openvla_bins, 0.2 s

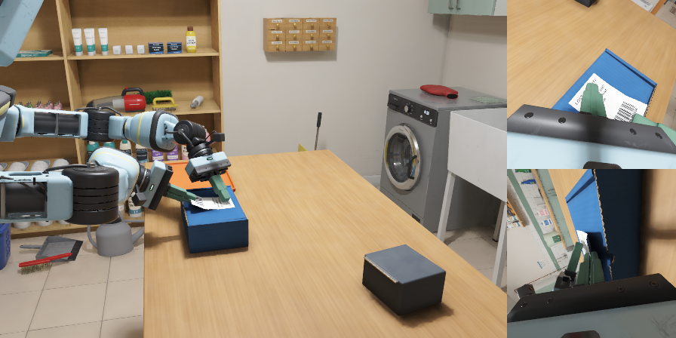R -163 76 1189, 86 36 35, -45 87 20, 0. L -75 72 1214, 49 81 -32, -76 21 -62, 0. Base. Camera 573, 0 -94 -34

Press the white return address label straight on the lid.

128 128 128 128 128 128 28 128 128 128 128 128 128 0 128 128 128
